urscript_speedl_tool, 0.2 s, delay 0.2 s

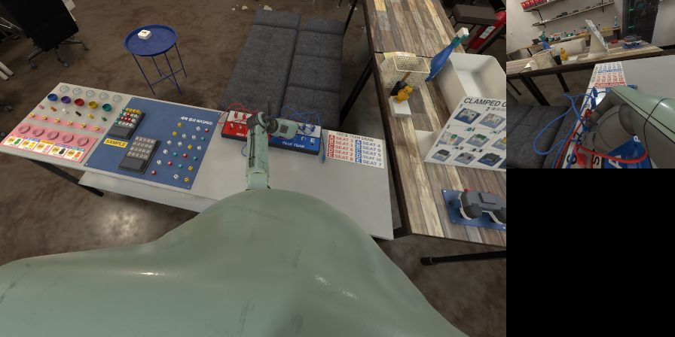R 169 785 662, 13 71 69, 94 13 -31, 2, tips 18 39 149, 22 66 151, 8 54 75, -13 52 67. Base. Camera 848, 0 88 47, 100 0 0

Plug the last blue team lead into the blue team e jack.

speedl(in_tool([-0.006, 0.007, 0.005, -0.02, -0.01, 0.02]), a=5)
rq_move(254)
set_thumb([0.000, 0.000, 0.000])
set_index([0.000, 0.000, 0.000])
set_middle([0.000, 0.000, 0.000])
set_ring([0.000, 0.000, 0.000])
set_base([0.000, 0.000, 0.00])
